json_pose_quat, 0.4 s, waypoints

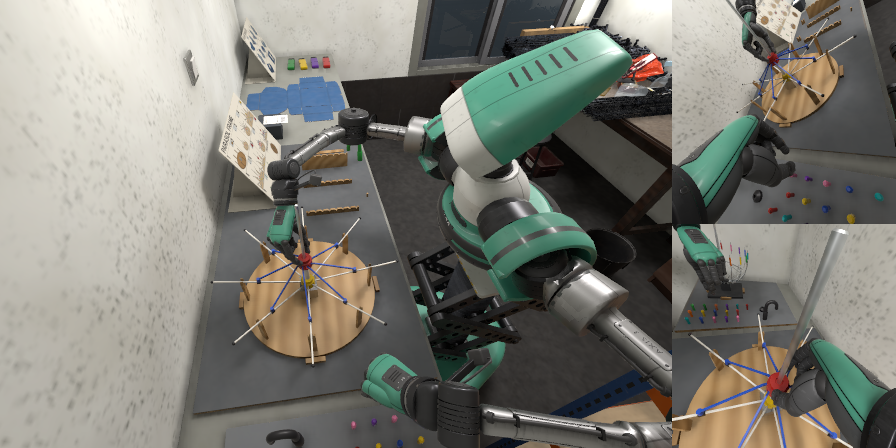R 523 15 186, -35 23 -91, 57 82 -1, 13, tips 15 27 124, 16 66 126, 7 43 65, -10 40 58, -21 40 52. L 384 345 174, 0 0 -100, -56 83 0, 4, tips 15 -33 125, 15 -61 126, 7 -44 74, -10 -40 66, -21 -39 60. Base. Camera 494 516 826, -8 -68 -73, -99 14 -2
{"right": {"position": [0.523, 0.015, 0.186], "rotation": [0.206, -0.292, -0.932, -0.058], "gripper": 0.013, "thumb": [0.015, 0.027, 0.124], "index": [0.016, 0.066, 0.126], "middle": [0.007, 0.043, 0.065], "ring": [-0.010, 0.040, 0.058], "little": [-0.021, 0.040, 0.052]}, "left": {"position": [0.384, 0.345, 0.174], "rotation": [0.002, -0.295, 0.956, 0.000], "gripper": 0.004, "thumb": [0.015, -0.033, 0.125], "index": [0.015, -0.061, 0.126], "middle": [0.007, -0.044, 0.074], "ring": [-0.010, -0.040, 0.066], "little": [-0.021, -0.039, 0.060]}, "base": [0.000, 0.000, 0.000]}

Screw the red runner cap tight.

{"right": {"position": [0.519, 0.014, 0.184], "rotation": [0.174, -0.589, -0.780, -0.125], "gripper": 0.000, "thumb": [0.018, 0.040, 0.121], "index": [0.017, 0.052, 0.122], "middle": [0.007, 0.044, 0.063], "ring": [-0.011, 0.041, 0.057], "little": [-0.021, 0.041, 0.052]}, "left": {"position": [0.384, 0.345, 0.173], "middle": [0.007, -0.044, 0.073], "little": [-0.021, -0.039, 0.059]}}
